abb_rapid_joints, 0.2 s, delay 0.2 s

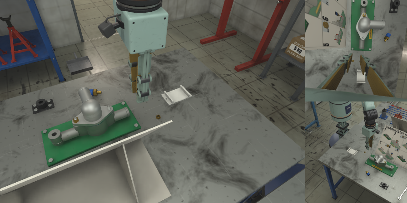R joints 35 49 88 0 42 -29, 754 -505 139, 2 -1 -100, -10 -99 1, 34. Torso joints 228. Camera 923 -121 538, -33 -60 -73, -88 47 2
MoveAbsJ [34.9,49.0,87.7,0.0,42.0,-29.2], vmax, fine, tool0;
g_MoveTo 33.6;
Set_torso [227.6];

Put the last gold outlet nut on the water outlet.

MoveAbsJ [36.4,49.6,96.8,-0.4,33.6,-43.0], vmax, fine, tool0;
